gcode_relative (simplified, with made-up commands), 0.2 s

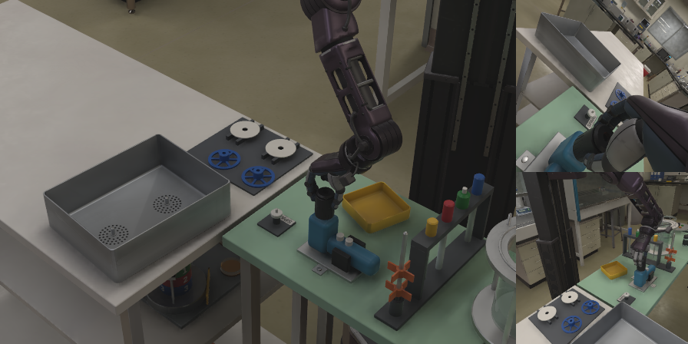R 455 -230 129, 0 -1 -100, -37 -93 1, 30, tips 13 16 104, 20 58 105, 5 58 105, -8 34 54, -18 33 49. Base. Camera 1679 63 1164, -75 -26 -61, -32 95 -1

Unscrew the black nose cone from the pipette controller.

G91 G1 X0.2 Y0.5 Z-0.2 A0.0 B0.0 C15.2 S14.9
M100 (thumb) 0.2 -3.6 1.7
M100 (index) 0.1 0.4 0.7
M100 (middle) 0.0 0.0 1.3
M100 (little) 0.0 0.6 -0.9
